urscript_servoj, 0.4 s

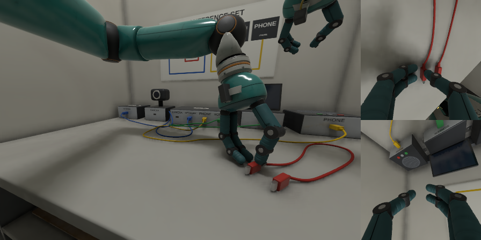R joints 147 33 -102 75 76 -73 -4, 682 13 1121, 77 -13 -63, 17 99 0, 20, tips 0 -19 145, 12 18 147, -12 18 147. L joints 102 66 -73 118 105 -70 137, 408 79 874, -15 -31 -94, -40 -85 34, 12, tips 0 15 145, 12 -14 146, -12 -14 146. Torso joints 402. Base. Head 38 12. Camera 171 58 982, 77 60 -21, 62 -79 0
servoj([2.5586, 0.5841, -1.7736, 1.3111, 1.3315, -1.2725, -0.0712]) # right
rq_move(215) # right
set_thumb([0.000, -0.019, 0.145]) # right
set_index([0.012, 0.018, 0.147]) # right
set_middle([-0.012, 0.018, 0.147]) # right
servoj([1.7758, 1.1441, -1.2776, 2.0563, 1.8243, -1.2288, 2.3906]) # left
rq_move(230) # left
set_thumb([0.000, 0.015, 0.145]) # left
set_index([0.012, -0.014, 0.146]) # left
set_middle([-0.012, -0.014, 0.146]) # left
set_torso([0.402])
set_base([0.000, 0.000, 0.0000])
set_head([0.6636, 0.2110])

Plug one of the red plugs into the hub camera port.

servoj([2.5611, 0.5846, -1.7727, 1.3099, 1.3323, -1.2738, -0.0733]) # right
servoj([1.8325, 1.1015, -1.3251, 2.0770, 1.7785, -1.2346, 2.4810]) # left
rq_move(224) # left
set_thumb([0.000, 0.017, 0.145]) # left
set_index([0.012, -0.015, 0.146]) # left
set_middle([-0.012, -0.015, 0.146]) # left
set_torso([0.401])
